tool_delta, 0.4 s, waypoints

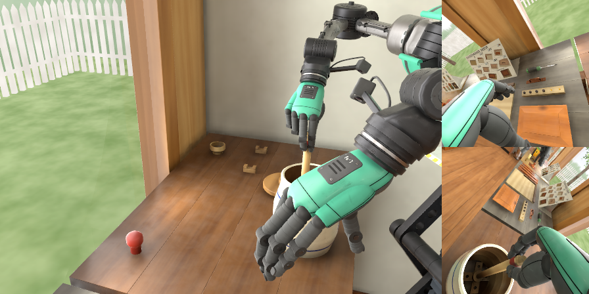R 200 375 813, 1 100 0, -43 0 -90, 9, tips 14 34 124, 23 57 125, 8 60 124, -10 43 56, -22 42 51. L 107 312 372, 0 100 0, 98 0 18, 96, tips 15 12 123, 21 -106 124, 4 -106 125, -13 -107 122, -28 -104 102. Base. Camera 652, 0 42 91, 100 1 0

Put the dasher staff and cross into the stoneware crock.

R500500497500500500491t501520492i500497499m497484492r500500500l500500500 L500500500 B500500500
